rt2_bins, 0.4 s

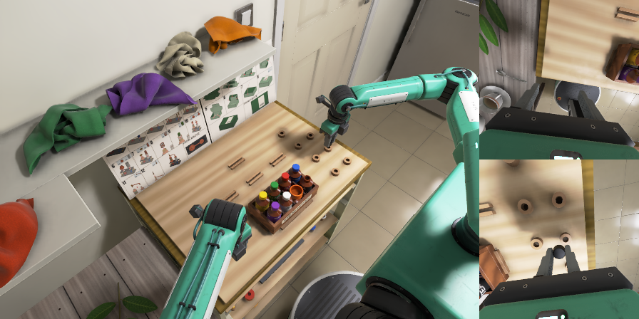R 515 -286 78, 1 0 -100, 1 -100 0, 23. L 406 304 184, 0 0 -100, 1 -100 0, 80. Base. Camera 163 466 953, 47 -40 -79, -68 -74 -3

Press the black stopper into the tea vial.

0 108 196 157 128 128 128 226 128 128 128 128 128 128 69 128 128 128
